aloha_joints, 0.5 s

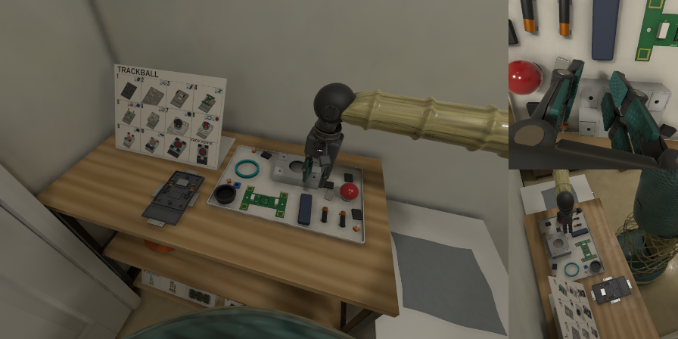R joints 98 34 86 116 95 88 -87, 630 -12 888, 3 0 -100, 20 98 0, 34. Torso joints 524. Base. Camera 129 23 1376, 68 21 -70, 29 -96 0
[1.719, 0.588, 1.500, 2.021, 1.658, 1.530, -1.516, 0.31, 0.524, 0.000, 0.000, 0.000]

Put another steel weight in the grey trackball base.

[1.709, 0.693, 1.495, 2.030, 1.665, 1.527, -1.702, 0.31, 0.524, 0.000, 0.000, 0.000]
